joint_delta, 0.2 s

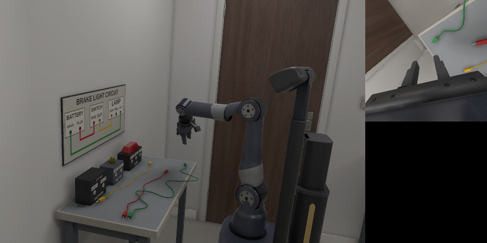R joints 21 11 81 -30 76 1, 416 -250 1017, 2 -52 -85, 30 82 -49, 36. Torso joints 332. Base. Camera 100 1249 1461, 22 -95 -22, -97 -24 7

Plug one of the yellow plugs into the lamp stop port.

R482524494503455612500 B500500500
